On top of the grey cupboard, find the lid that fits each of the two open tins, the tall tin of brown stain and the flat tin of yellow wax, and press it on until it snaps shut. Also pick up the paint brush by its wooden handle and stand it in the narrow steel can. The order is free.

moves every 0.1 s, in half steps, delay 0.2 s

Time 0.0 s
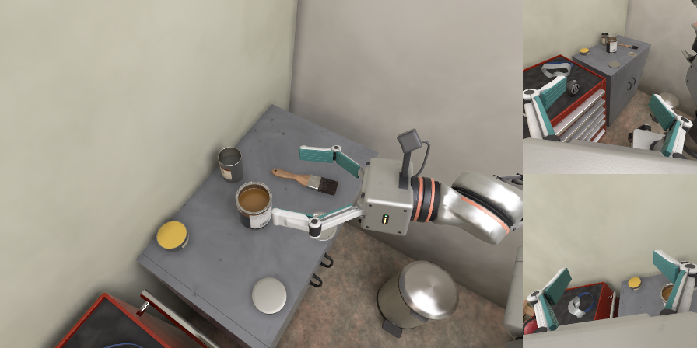C557 R512608317406519528533527591144e644637319 L507643149493536593599517501144e523691045

hold
R504510502501500498500
R508524506500502496496
R517552516498504490500
R525582525499506486497
R534608534499506481500
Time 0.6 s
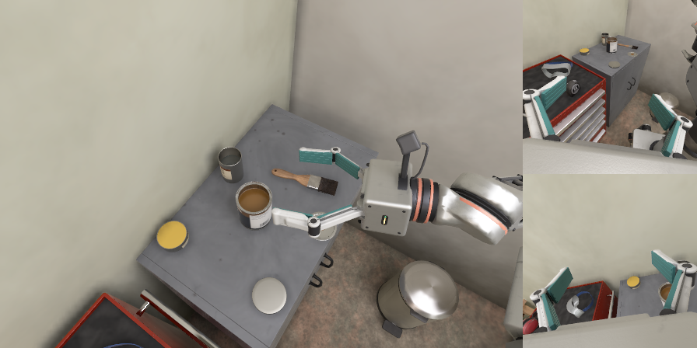C557 R513611318407522529534526590140e646637318 L507643149493536593599517501144e523691045

R539622537498506478497
R541628538497508476500
R541630538497508476497
R541630538497508476500
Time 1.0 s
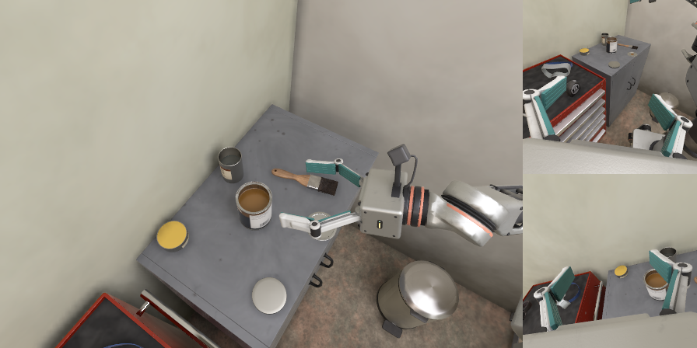C557 R519630324411532532540523589134e656637312 L507643149493536593599517501144e523691045

R543630539497508476497
R543630539497508476500
R543630539497510476497
R543628539497510476500e514498487
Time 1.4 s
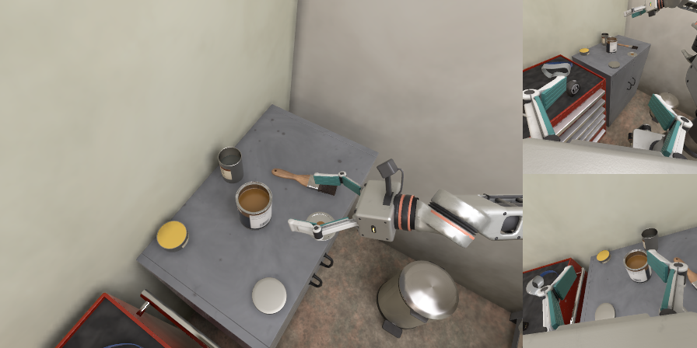C557 R526652330417544535546518587128e663636306 L507643149493536593599517501144e523691045

R541628538498508474497
R541628538498508474500
R543630539498508474496
R543630539499510477500
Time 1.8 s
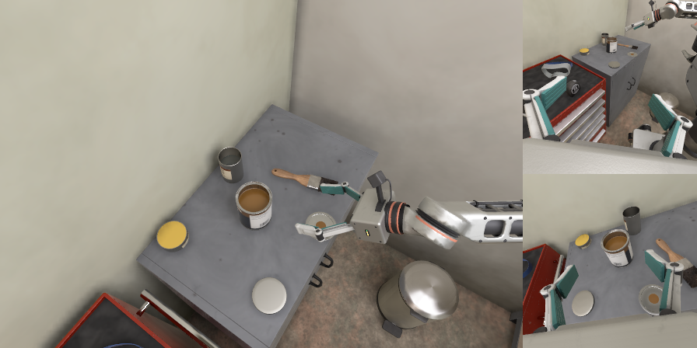C557 R533673337426555538553512584122e665636304 L507643149493536593599517501144e523691045

R543628539499510477500
R541628538499508477500
R541624538497508476496
R536608530498506478500
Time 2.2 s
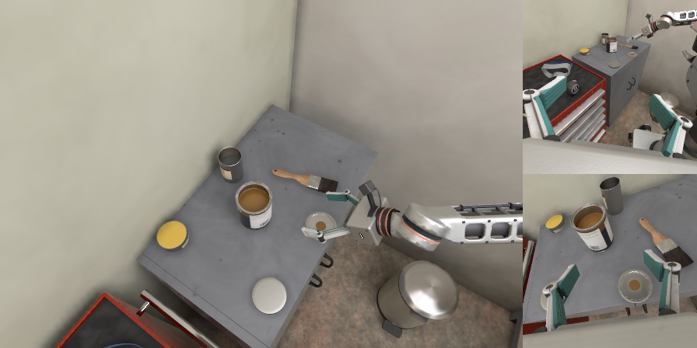C557 R540694343436565541558506581118e664636306 L507643149493536593599517501144e523691045

R528582524500506484500
R518552514498504490500
R508528506
R504510502499502497500
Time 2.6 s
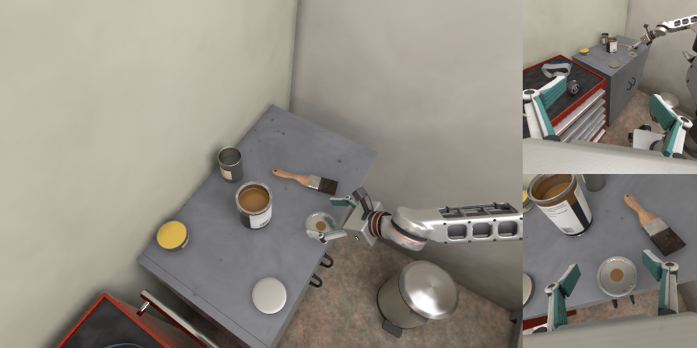C557 R545710348444571543561501579114e661637308 L507643149493536593599517501144e523691045

hold
hold
R500500500
R500504500
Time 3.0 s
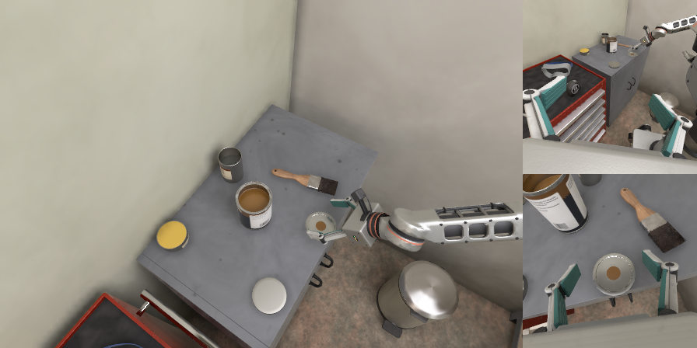C557 R545711348445572543561500579114e660637309 L507643149493536593599517501144e523691045

R500516500
R500530500
R500544500
R501552498
R501548498
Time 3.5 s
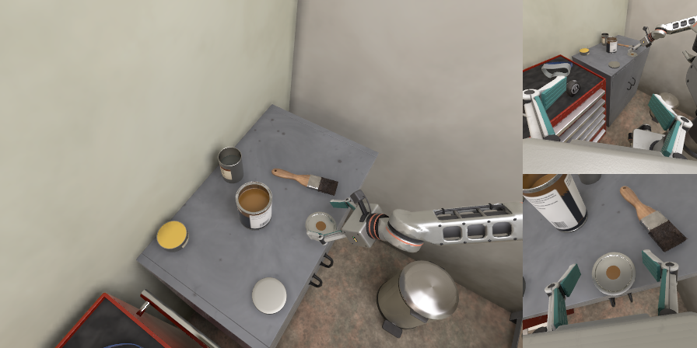C557 R545714348445572543561500579114e660639310 L507643149493536593599517501144e523691045

R501536498
hold
R500510500
hold
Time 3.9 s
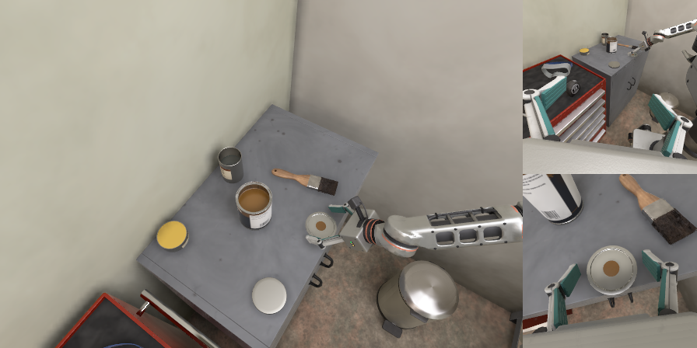C557 R545721348445571543561500579114e659642311 L507643149493536593599517501144e523691045

R500502500500500500460
R500502500500500500490
R500502500500500500490
R502504501500500500490
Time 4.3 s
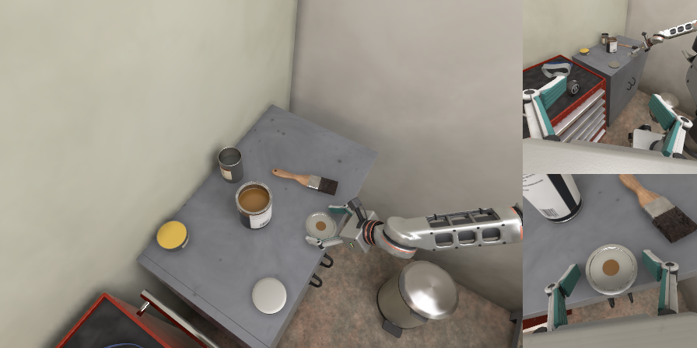C557 R545722348445571543561500579112e659642311 L507643149493536593599517501144e523691045

R501508503498500499460
R499506502498500499490
R499508502499500497490
R499508502499500497490
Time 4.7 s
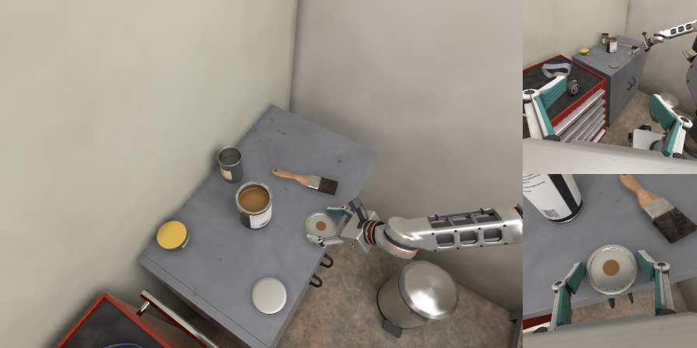C557 R545721348444571543561500579098e659642310 L507643149493536593599517501144e523691045

R499508502498500499490
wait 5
R499492502
R496474503
R482440504500500500500
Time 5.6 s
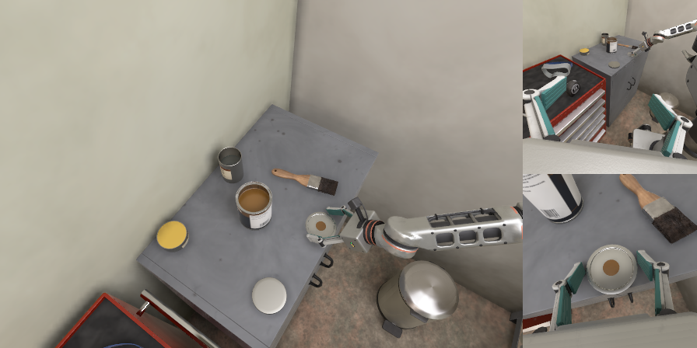C557 R545721348445571543561500579098e659642311 L507643149493536593599517501144e523691045

R464410504
R443396506
R427394509500498500500
R418394509500496500500e446492533
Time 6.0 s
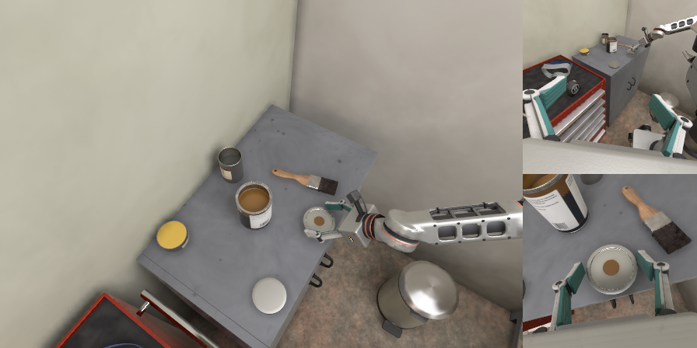C557 R541709348445572543561500579098e657637312 L507643149493536593599517501144e523691045

R416396510e440500536
R407402509e426508542
R399416512502498501500
R387446512502496501500
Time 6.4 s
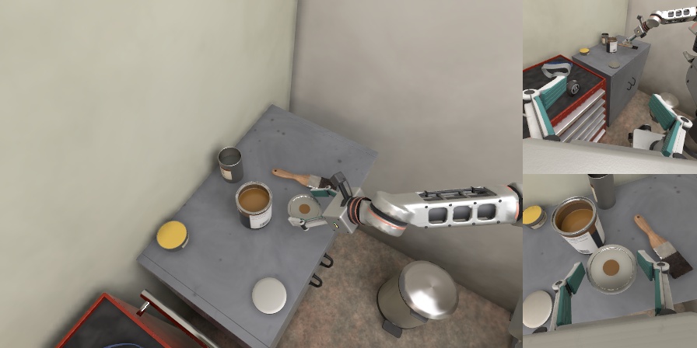C557 R527691350444572542560500580098e647636318 L507643149493536593599517501144e523691045

R384472513
R401492511
R426500508502498501500
R457500504
